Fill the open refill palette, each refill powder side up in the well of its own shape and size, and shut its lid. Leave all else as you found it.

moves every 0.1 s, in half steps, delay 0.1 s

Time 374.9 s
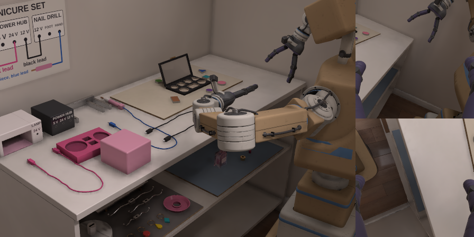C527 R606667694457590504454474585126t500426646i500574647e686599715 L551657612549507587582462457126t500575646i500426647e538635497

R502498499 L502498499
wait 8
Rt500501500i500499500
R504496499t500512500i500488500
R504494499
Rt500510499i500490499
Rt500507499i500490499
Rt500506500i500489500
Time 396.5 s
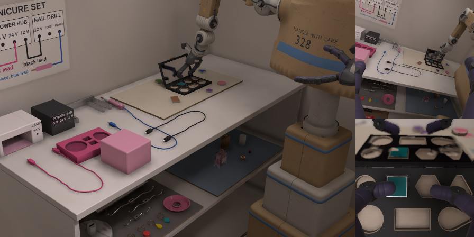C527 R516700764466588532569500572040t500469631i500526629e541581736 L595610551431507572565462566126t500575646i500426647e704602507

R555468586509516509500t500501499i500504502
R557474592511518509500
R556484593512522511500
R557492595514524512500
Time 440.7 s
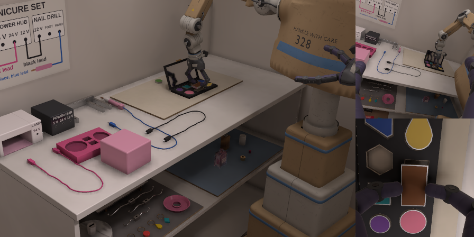C527 R529707742516597518574501432025t500478630i500520631e538587735 L595610551431507572564462566126t500575646i500426647e704601507

hold
hold
hold
hold
R502496499
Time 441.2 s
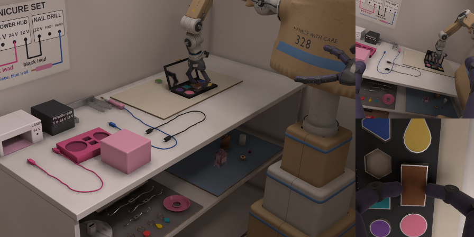C527 R529707741516597518574500432025t500477630i500519631e538587735 L595610551431507572564462566126t500575646i500426647e704601507

hold
hold
R502498499
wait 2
R503498500497500502500
R504500499493500505500
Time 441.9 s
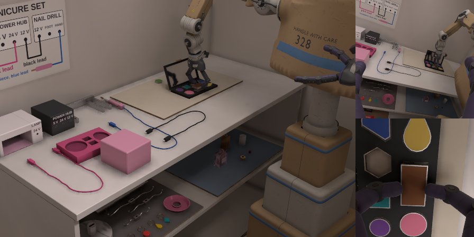C527 R529707741516597517574500432025t500477630i500519631e538587735 L595610551431507572564462566126t500575646i500426647e704601507

R506502498493500505500
R506506501493500505500
R503510500
R503512500
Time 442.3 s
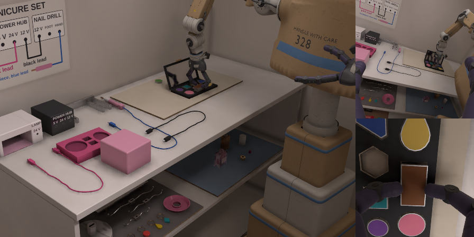C527 R530709741513598513574499432025t500477630i500519631e539587736 L595610551431507572564462566126t500575646i500426647e704601507

R502510499
R503508500
hold
hold
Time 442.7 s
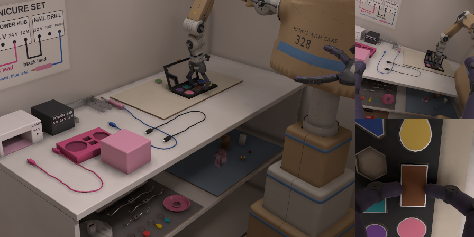C527 R530710741513598513574500432026t500477630i500520630e538589736 L595610551431507572564462566126t500575646i500426647e704601507

hold
R503496500501500502500t500503499i500495499
R503492500
Rt500504498i500495498
R501496502
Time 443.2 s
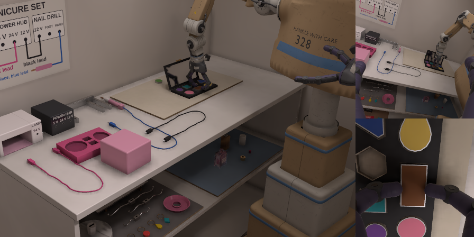C527 R530710741512598514574500432026t500477630i500519631e539588736 L595610551431507572564462566126t500575646i500426647e704601507

R501502502t500503499i500496499
R503504500i500496498
R503502500
hold
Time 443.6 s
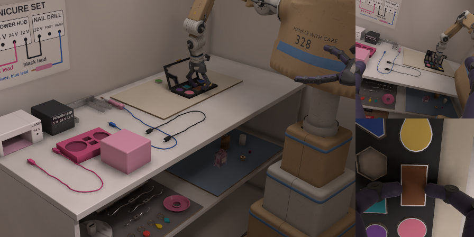C527 R530711741512598514574500432026t500477630i500519631e538589736 L595610551431507572564462566126t500575646i500426647e704601507

hold
Rt500502499i500497499
Rt500501500i500499500
Rt500499500i500501500
Rt500496500i500504500
Rt500494500i500506500
R503498500t500494500i500509500
hold
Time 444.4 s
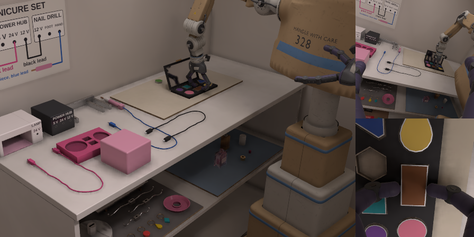C527 R530711741512598514574500432034t500473630i500524631e538589736 L595610551431507572564462566126t500575646i500426647e704601507

hold
Rt500496502i500500499
Rt500501499i500496498
R503494500t500502499
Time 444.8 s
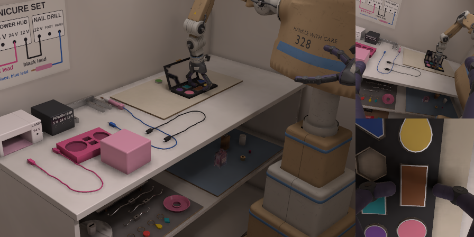C527 R530711741512598514574500432042t500469631i500528630e538589736 L595610551431507572564462566126t500575646i500426647e704601507

R501476502t500503498i500496499
R498452501500498500500t500500501i500503501
R492424503500494500500t500499500e516440499
R486408508500488500500
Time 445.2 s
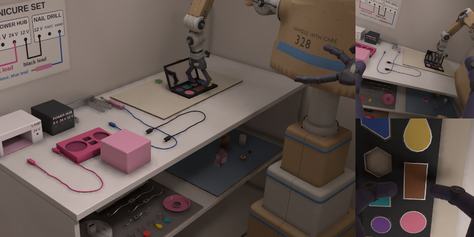C527 R529703742512598514575501434040t500471630i500527630e540581735 L595610551431507572564462566126t500575646i500426647e704602507

R473400514500476500500
R463404521500464497500
R453416523502452496500
R444428527503442498500
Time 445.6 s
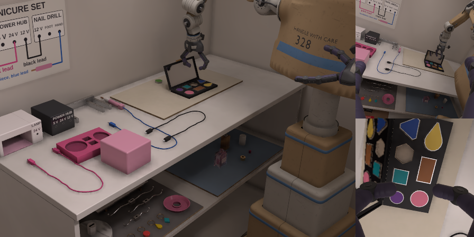C527 R520682746508598518591500458042t500470630i500529630e544567732 L595610551431507572564462566126t500575646i500426647e704602507

R440444530504436499500
R441460531504436499500
R443476530504436499500
R443488530506436501500
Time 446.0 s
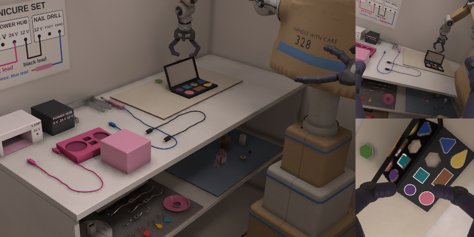C527 R508675752501597523600500497042t500470630i500529630e543562728 L595610551431507572564462566126t500575646i500426647e704602507

R442502529506434501500
R444512527504436502500
R445524529504436502500
R445536529505436504500
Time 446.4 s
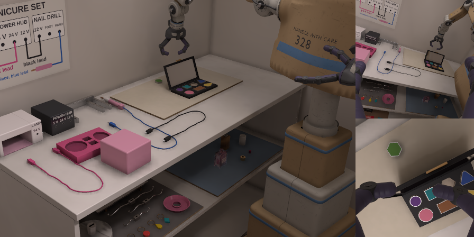C527 R494679758488597523588499547042t500470630i500529630e539567728 L595610551431507572564462566126t500575646i500426647e704602507

R446554528503436505500
R450570526503440505500
R456584521503450505500
R469588515503462505500
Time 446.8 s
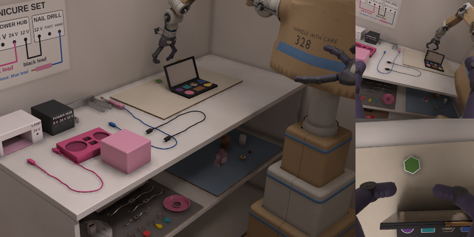C527 R483694763479596518564500577042t500470630i500529630e535583731 L595610551431507572564462566126t500575646i500426647e704602507

R484580509501478504500
R496560505
R501536502
hold
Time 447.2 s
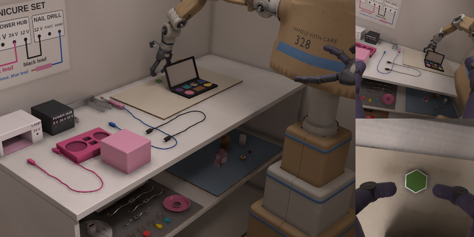C527 R482705764476596516558500581042t500470630i500529630e536598734 L595610551431507572564462566126t500575646i500426647e704602507

hold
hold
hold
R503506500
R504516502502502499500
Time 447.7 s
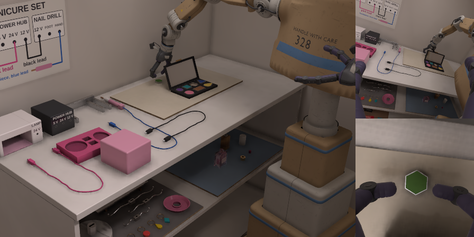C527 R482706764476596517559500581042t500470630i500529630e536599734 L595610551431507572564462566126t500575646i500426647e704602507

R506524501
R504526499500502500500
R502522499
R502514499
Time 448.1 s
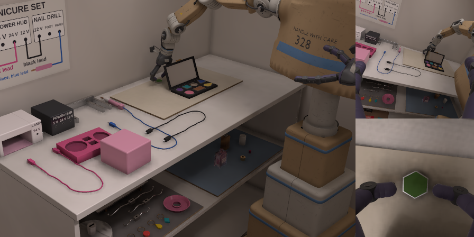C527 R482711764477596517560500580042t500470630i500529630e538607735 L595610551431507572564462566126t500575646i500426647e704602507

hold
hold
hold
hold
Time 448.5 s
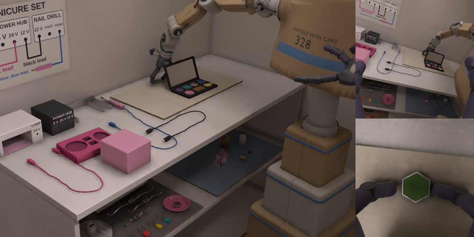C527 R482712764477596517560500580042t500470630i500529630e538608735 L595610551431507572564462566126t500575646i500426647e704602507

hold
hold
R503494500
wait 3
Rt500507500i500495500
hold
Ri500495500
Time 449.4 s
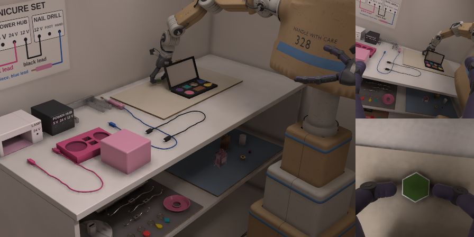C527 R482712764477596517560500580036t500474630i500527630e538608735 L595610551431507572564462566126t500575646i500426647e704602507

Ri500495500
Ri500495500
Rt500496500i500495500
Rt500499500i500499500
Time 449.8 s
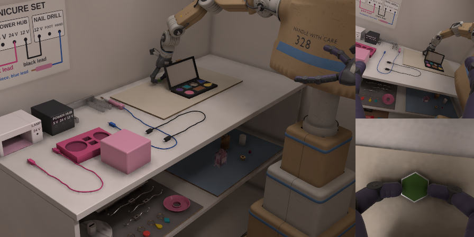C527 R482712764477596517560500580028t500477630i500521630e538608735 L595610551431507572564462566126t500575646i500426647e704602507

Rt500501500i500498499
Rt500504500i500498499
hold
R503496500i500497499
R503494500
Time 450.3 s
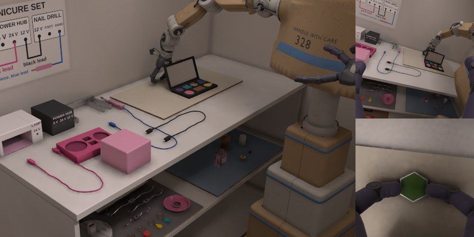C527 R482712764477596517560500580028t500476630i500521630e538608735 L595610551431507572564462566126t500575646i500426647e704602507

R503488500t500502499
R503482500
R503476500
R503472500
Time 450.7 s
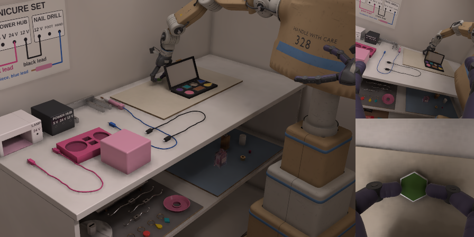C527 R482709764477596517560500580027t500476630i500521630e537605735 L595610551431507572564462566126t500575646i500426647e704602507

R504464499
R506452498
R510436498
R517416496500498500500
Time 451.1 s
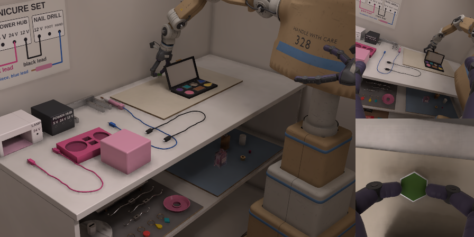C527 R482701764477596518560500580027t500476630i500521630e535593733 L595610551431507572564462566126t500575646i500426647e704602507

R525406494500494500500
R539404492500490500500t500503499i500496499
R555410491497486500500i500495499
R570420488497482500500i500495498
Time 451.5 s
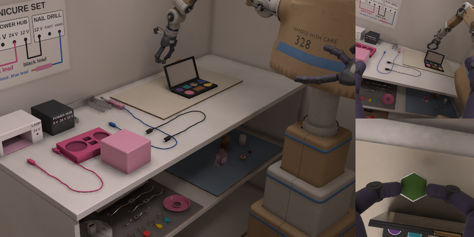C527 R490682762475595516554500584027t500477630i500520631e537571728 L595610551431507572564462566126t500575646i500426647e704602507

R582444484499476498500t500504498i500494497
R593472479500472500500i500493497
R593506479499470498500
R588536480499472498500i500494498
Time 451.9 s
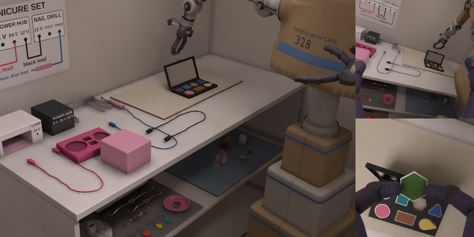C527 R507676758472595512539500592027t500477630i500520631e543560726 L595610551431507572565462566126t500575646i500426647e704602507

R576562483499476498500
R561576486498480501500
R546586489500486500500t500503499i500495498
R533590491500490500500
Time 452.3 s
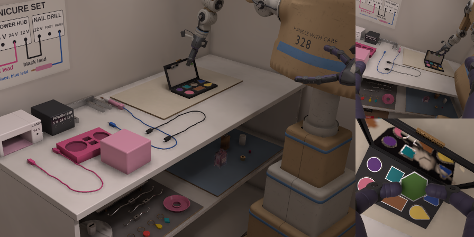C527 R520691755471596507525500597027t500477630i500520631e542571733 L595610551431507572564462566126t500575646i500426647e704602507

R523584494500494500500
R515568497
R509544499
R504518499i500494497
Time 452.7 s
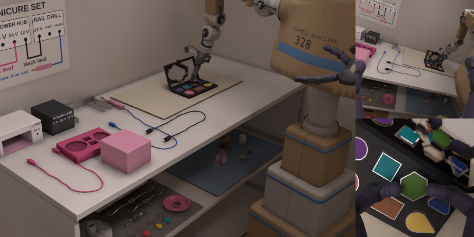C527 R523706754472596506522500598027t500477630i500520631e540585736 L595610551431507572564462566126t500575646i500426647e704602507

Ri500495498
hold
hold
R504498502
R505500504
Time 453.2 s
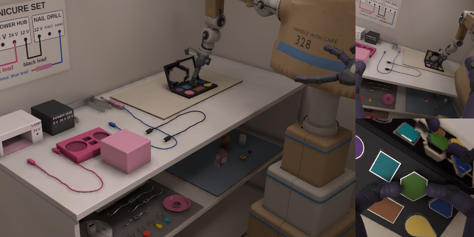C527 R523707754471596507522500598027t500477631i500520631e540585737 L595610551431507572564462566126t500575646i500426647e704602507

R505504504500498500500
R505506504
R504510502
R503510500
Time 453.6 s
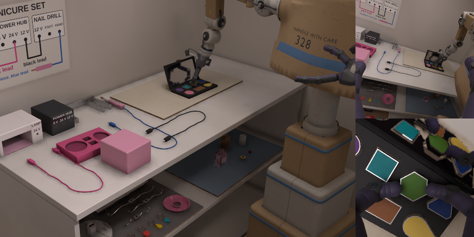C527 R524709755471596506521500598027t500477631i500520631e540587737 L595610551431507572564462566126t500575646i500426647e704602507

R503510500
R503508500
hold
hold
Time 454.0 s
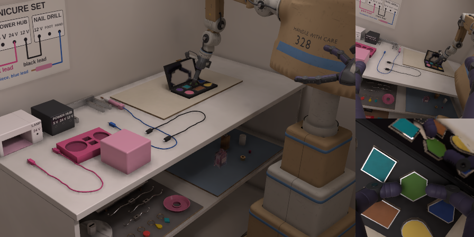C527 R524711755471596506521500598027t500477631i500520631e540589737 L595610551431507572564462566126t500575646i500426647e704602507

hold
Rt500501499i500498499
Rt500499500i500499500
Rt500498500i500502500
Rt500496500i500505500
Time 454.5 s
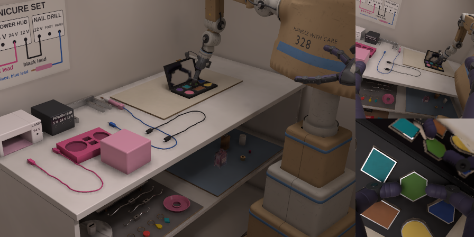C527 R524711755471596506521500598028t500476630i500520631e540589737 L595610551431507572564462566126t500575646i500426647e704602507

Rt500496500i500508500
Ri500506500
hold
hold
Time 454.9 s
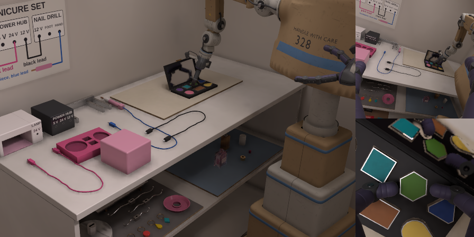C527 R524711755471596506521500598040t500472630i500528631e540589737 L595610551431507572564462566126t500575646i500426647e704602507

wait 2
R503486500
R501464502
R497436502500502500500
R492416506500504500500
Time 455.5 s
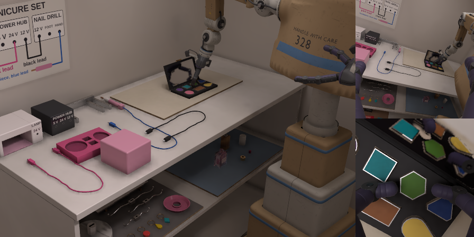C527 R524706755471596507521500598040t500472630i500528631e540583736 L595610551431507572564462566126t500575646i500426647e704602507

R482402510500510500500
R474398516499516498500
R460404523499524498500
R447416532499534498500
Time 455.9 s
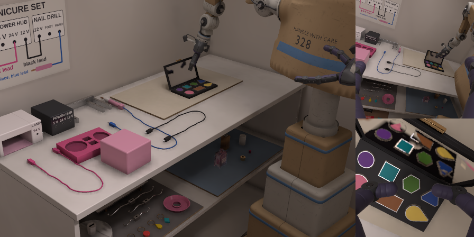C527 R519687758473596509530499595040t500472630i500528631e542566730 L595610551431507572564462566126t500575646i500426647e704602507

R433444540499542498500
R423484544498548497500
R430530539498546497500
R446566531499536498500
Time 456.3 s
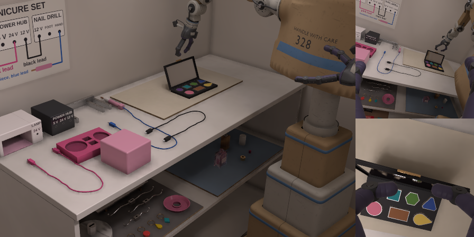C527 R505679766478596515557500582040t500472630i500528631e540567729 L595610550431507572564462566126t500575646i500426647e704602507

R469580519500522500500
R489572508
R500548503501502502500
R504520499
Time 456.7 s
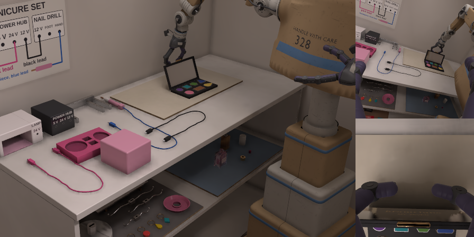C527 R499694769481597517568500573040t500472630i500528631e537582733 L595610551431507572564462566126t500575646i500426647e704602507

hold
hold
hold
hold
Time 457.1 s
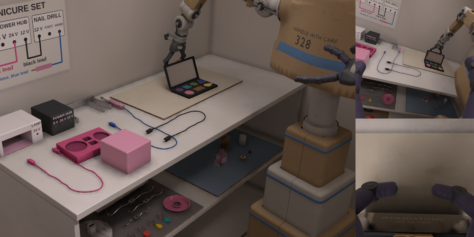C527 R499696769481597518568500573040t500472630i500528631e537582733 L595610551431507572564462566126t500575646i500426647e704602507

R503498500
hold
R502498499
R502498499
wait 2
R518486487
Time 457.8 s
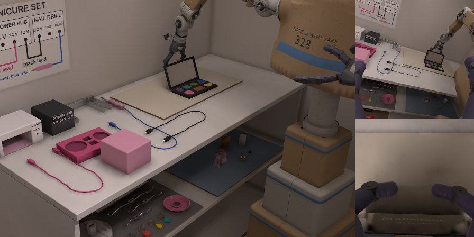C527 R499696769481597518568500574040t500472630i500528631e537583733 L595610551431507572564462566126t500575646i500426647e704602507

R532476475
R536470468
R537472469
R542476463
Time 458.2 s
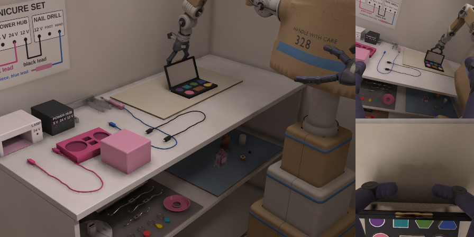C527 R504692764480596518568500574040t500472630i500528631e538574731 L595610551431507572564462566126t500575646i500426647e704602507

R548480457
R551486454
R552492456
R551502457
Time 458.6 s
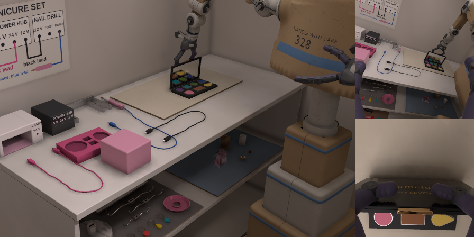C527 R513689756480596518568500574040t500472630i500528631e539567728 L595610551431507572564462566126t500575646i500426647e704602507

R548510457
R545518459
R541524464
R539530468
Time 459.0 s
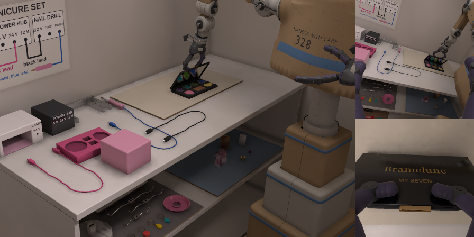C527 R523692747481596518568500574040t500472630i500528631e539568729 L595610551431507572564462566126t500575646i500426647e704602507

R532532473
R528534478
R523536481
R520536483
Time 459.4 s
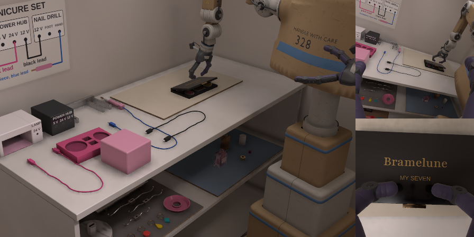C527 R529699742481597518568500574040t500472630i500528631e538576732 L595610551431507572564462566126t500575646i500426647e704602507

R515534487
R511528492
R508522494
R506518498
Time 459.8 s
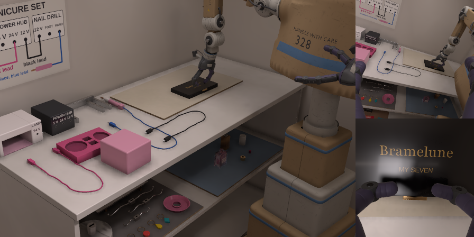C527 R531706739481597518568500574040t500472630i500528631e538582734 L595610551431507572564462566126t500575646i500426647e704602507

R504514499
hold
hold
R502500499
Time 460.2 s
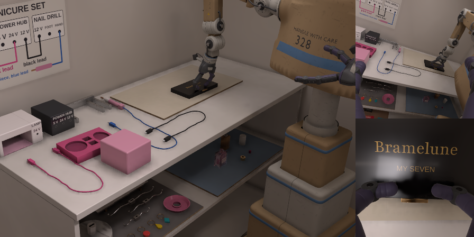C527 R532709739481597518568500574039t500472630i500528631e538585734 L595610551431507572564462566126t500575646i500426647e704602507

hold
R502496499t500495500i500505501
R503478498t500489509i500520517
R507454495t500472516i500534517
R520436483t500472513i500546509
R533430470t500470506
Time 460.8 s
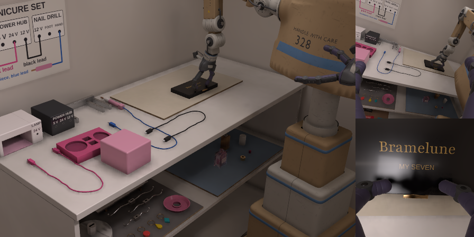C527 R532703738481596518568500574087t500451644i500554647e538577732 L595610551431507572564462566126t500575646i500426647e704602507

R538428464t500481501i500513498
R536430465t500488499i500500501
R526438474499500498500i500497501
R514450488
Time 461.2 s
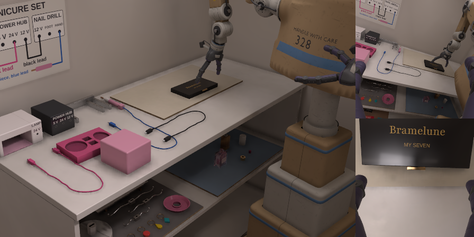C527 R539689731481596518568500574126t500426646i500576646e540564727 L595610551431507572564462566126t500575646i500426647e704602507

R508470497
hold
hold
R501498502
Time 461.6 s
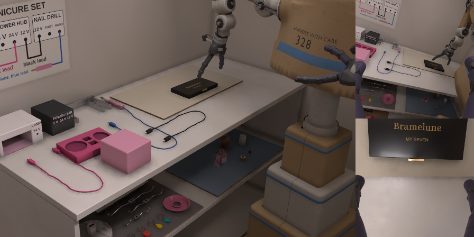C527 R540684730481597518568500574126t500425646i500574646e541560725 L595610551431507572564462566126t500575646i500426647e704602507

hold
hold
hold
hold
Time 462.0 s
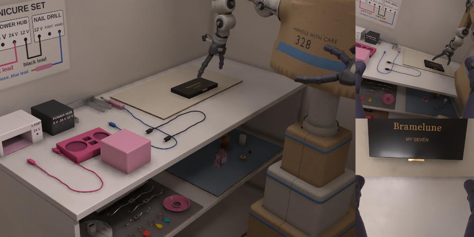C527 R540684730481597517568500574126t500425646i500574646e541560725 L595610551431507572564462566126t500575646i500426647e704602507

hold
hold
hold
hold
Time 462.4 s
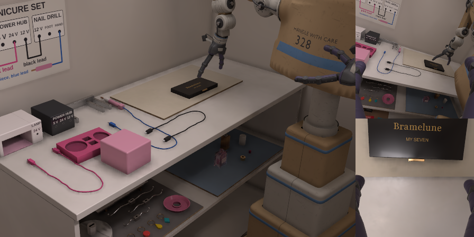C527 R540684730481597517568500574126t500425646i500574646e541560725 L595610551431507572564462566126t500575646i500426647e704602507

done
